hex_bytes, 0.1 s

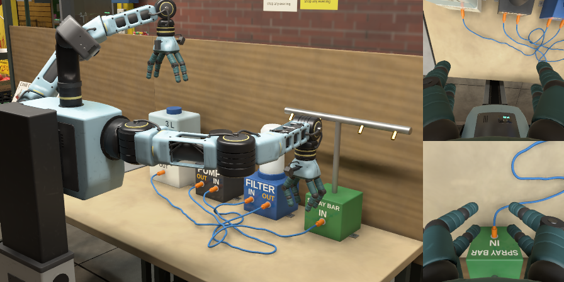R 258 589 1440, -1 100 -2, -74 1 67, 40, tips 19 -28 131, 19 28 131, -19 28 131, -19 -28 131. L -152 279 1806, 0 100 0, 79 0 -61, 112, tips 19 66 131, 19 -66 131, -19 -66 131, -19 66 131. Base. Camera 735, 0 27 96, 100 1 0

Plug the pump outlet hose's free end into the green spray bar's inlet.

85E8017FA80881B801A3E800800800800800800800800800800800800800800800800800800000800800800800800800800800800800800800800800800
